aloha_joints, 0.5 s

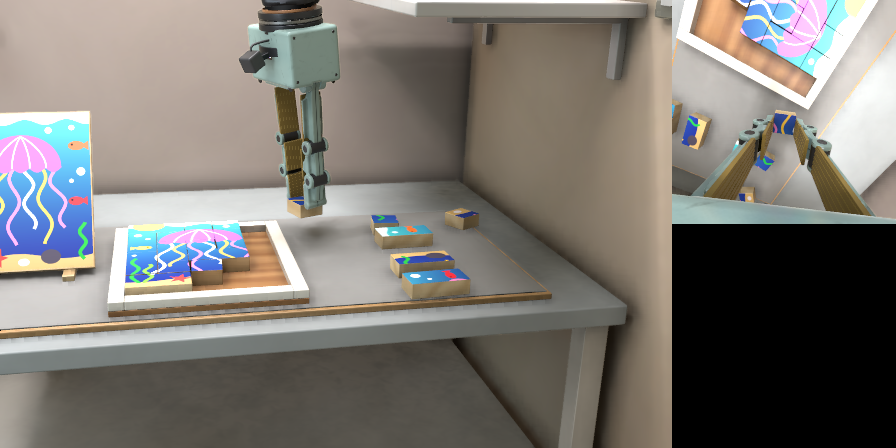R joints 27 54 78 -6 44 46, 877 -455 832, 4 -10 -99, 93 36 0, 38. Torso joints 76. Base. Camera -298 -250 1164, 93 -20 -31, -20 -98 2
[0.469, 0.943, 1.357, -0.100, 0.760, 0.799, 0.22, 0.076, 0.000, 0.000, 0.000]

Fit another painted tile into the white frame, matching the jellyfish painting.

[0.476, 0.793, 1.661, -0.019, 0.584, 0.150, 0.16, 0.076, 0.000, 0.000, 0.000]
